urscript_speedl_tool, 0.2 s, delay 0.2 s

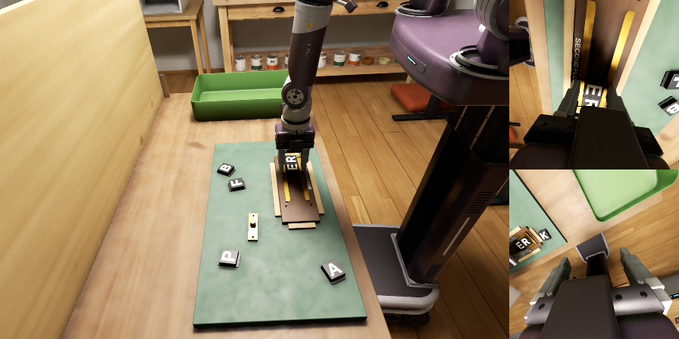R 172 330 919, -1 100 1, 28 0 96, 94. L 84 530 622, -1 100 0, -100 -1 -3, 50. Base. Camera 1431, -2 66 75, 100 4 0

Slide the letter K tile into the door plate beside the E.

speedl(in_tool([0.000, -0.002, 0.000, 0.00, 0.00, 0.00]), a=5) # right
rq_move(0) # right
speedl(in_tool([-0.004, 0.000, -0.046, 0.00, 0.00, 0.00]), a=5) # left
rq_move(120) # left
set_base([0.000, 0.000, 0.00])
